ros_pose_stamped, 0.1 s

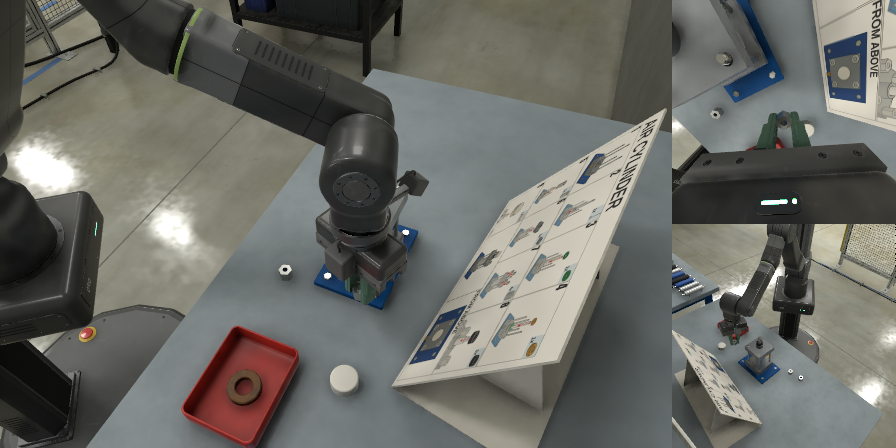R 593 -264 106, 0 0 -100, 51 -86 0, 18. Base. Camera 501 -616 660, 12 64 -76, 97 -23 -4
pose: {position: {x: 0.5934, y: -0.2638, z: 0.1058}, orientation: {x: -0.964, y: -0.265, z: 0.000, w: 0.002}}
gripper: {position: 0.0182}
base: {forward: 0.0000, left: 0.0000, turn_left: 0.000}

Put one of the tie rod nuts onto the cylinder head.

pose: {position: {x: 0.5996, y: -0.2547, z: 0.1288}, orientation: {x: -0.880, y: -0.475, z: 0.001, w: 0.002}}
gripper: {position: 0.0000}
base: {forward: 0.0000, left: -0.0001, turn_left: -0.001}
